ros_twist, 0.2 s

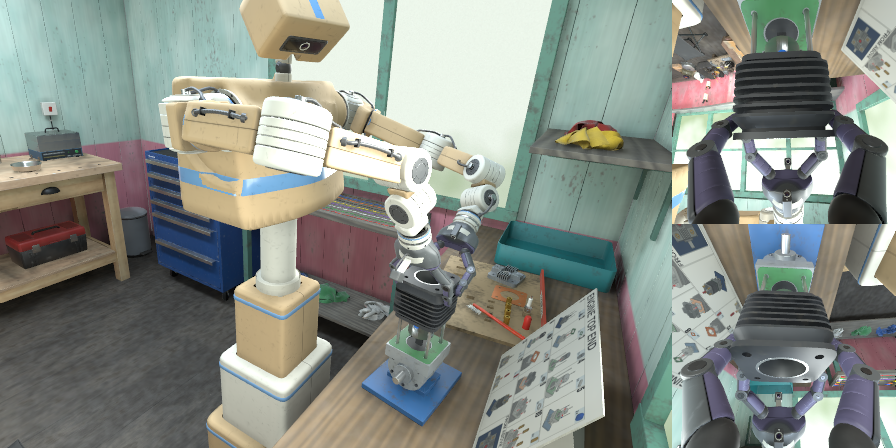R 428 -49 1109, 6 43 -90, -99 15 1, 98, tips 0 -58 146, 0 56 147. L 439 8 1108, -13 -76 -63, 99 -16 0, 98, tips 0 57 146, 0 -57 147. Base. Camera 620 -760 1519, -47 81 -36, 85 52 6

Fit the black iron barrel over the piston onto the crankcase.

right_twist: {linear: {x: 0.002, y: 0.000, z: -0.069}, angular: {x: 0.00, y: 0.00, z: 0.00}}
right_gripper: {position: 0.083}
right_thumb: {thumb_x: 0.000, thumb_y: 0.000, thumb_z: 0.000}
right_index: {index_x: 0.000, index_y: 0.000, index_z: 0.000}
left_twist: {linear: {x: 0.000, y: -0.004, z: -0.070}, angular: {x: 0.00, y: 0.00, z: 0.00}}
left_gripper: {position: 0.082}
left_thumb: {thumb_x: 0.000, thumb_y: 0.000, thumb_z: 0.000}
left_index: {index_x: 0.000, index_y: 0.000, index_z: 0.000}
cmd_vel: {linear: {x: 0.000, y: 0.000}, angular: {z: 0.00}}
